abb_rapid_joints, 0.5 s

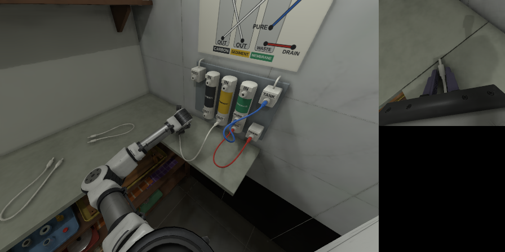R joints -35 71 82 108 -41 -90 -69, 826 -144 16, 58 2 -81, 6 -100 2, 20. Torso joints 574. Base. Head -19 41. Camera 250 -27 554, 72 -24 -66, -32 -95 0
MoveAbsJ [-35.3,71.4,81.6,107.8,-40.9,-90.1,-68.9], vmax, fine, tool0;
g_MoveTo 19.7;
Set_torso [573.8];
Set_base [0.0,0.0,0.0];
Set_head [-18.6,41.0];

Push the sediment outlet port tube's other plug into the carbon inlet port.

MoveAbsJ [-35.2,72.4,79.8,108.5,-42.7,-91.1,-67.7], vmax, fine, tool0;
g_MoveTo 0.0;
Set_head [-18.7,41.1];
